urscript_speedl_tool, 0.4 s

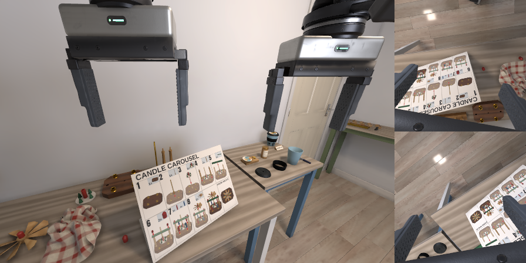R 181 73 229, 0 100 0, -100 0 -5, 110. L -82 54 198, 0 100 0, -100 0 -5, 110. Base. Head -3 21. Camera 584, 0 36 93, 100 0 0

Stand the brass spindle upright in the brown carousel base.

speedl(in_tool([0.000, 0.000, 0.000, 0.00, 0.00, 0.00]), a=5) # right
rq_move(0) # right
speedl(in_tool([0.000, -0.001, 0.000, 0.00, 0.00, 0.00]), a=5) # left
rq_move(0) # left
set_base([0.232, -0.025, -0.533])
set_head([0.00, 0.00])
